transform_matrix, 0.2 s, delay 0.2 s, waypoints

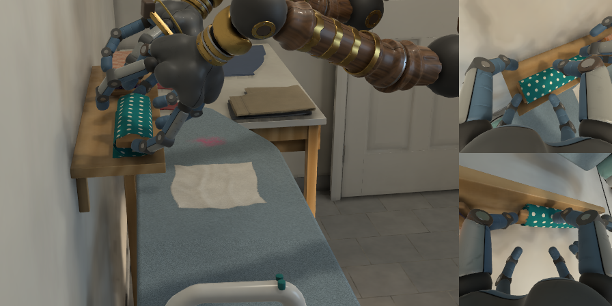R 891 56 1197, 65 40 -64, 10 79 60, 100, tips 0 -60 179, 60 0 178, 0 60 179, -60 0 179. L 889 231 1197, 66 -40 -64, 10 -79 60, 101, tips 0 60 179, 60 0 179, 0 -60 179, -60 0 178. Base. Camera 866 1304 1563, -11 -92 -38, -99 13 -1
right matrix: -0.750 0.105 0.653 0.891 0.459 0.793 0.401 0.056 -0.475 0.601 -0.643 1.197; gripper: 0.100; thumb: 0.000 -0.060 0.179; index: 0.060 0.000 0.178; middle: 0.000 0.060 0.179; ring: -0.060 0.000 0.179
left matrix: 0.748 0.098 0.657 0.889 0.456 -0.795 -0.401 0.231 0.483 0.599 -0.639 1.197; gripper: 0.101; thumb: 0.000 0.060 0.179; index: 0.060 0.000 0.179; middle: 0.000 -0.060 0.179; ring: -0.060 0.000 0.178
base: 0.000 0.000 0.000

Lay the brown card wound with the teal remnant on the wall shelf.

right matrix: -0.773 0.127 0.622 0.883 0.458 0.790 0.407 0.060 -0.440 0.599 -0.669 1.181; gripper: 0.085; thumb: 0.000 -0.055 0.178
left matrix: 0.772 0.126 0.623 0.883 0.457 -0.791 -0.407 0.229 0.441 0.599 -0.668 1.181; gripper: 0.085; index: 0.060 0.000 0.178; middle: -0.003 -0.051 0.178
